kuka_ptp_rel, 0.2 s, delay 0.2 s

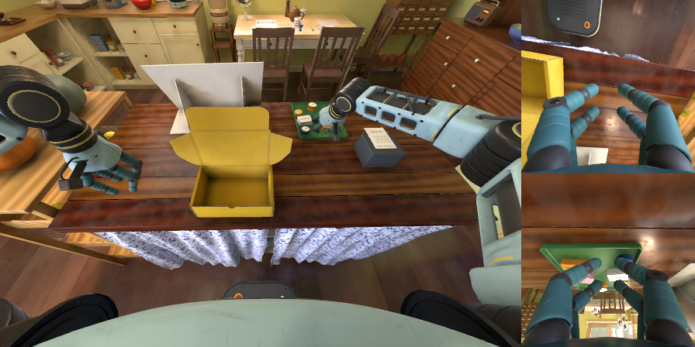R joints 93 41 -103 76 75 -55 -49, 675 -245 984, 51 1 -86, -3 100 -1, 16, tips 18 -16 131, 19 16 131, -19 16 131, -19 -16 131. L joints 65 83 -51 127 96 -104 -38, 363 330 1068, 0 2 -100, -16 99 2, 25, tips 19 21 131, 19 -21 131, -19 -21 131, -19 21 131. Torso joints 733. Base. Head -1 54. Camera 127 0 1424, 59 -1 -81, -1 -100 0

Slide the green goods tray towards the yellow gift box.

R: PTP_REL {A1 -0.11, A2 -0.07, A3 0.11, A4 -0.25, A5 0.05, A6 0.13, A7 -0.23}
L: PTP_REL {A1 0.00, A2 -0.06, A3 -0.01, A4 -0.06, A5 -0.03, A6 -0.03, A7 -0.02}
L: GRIP(25.6)
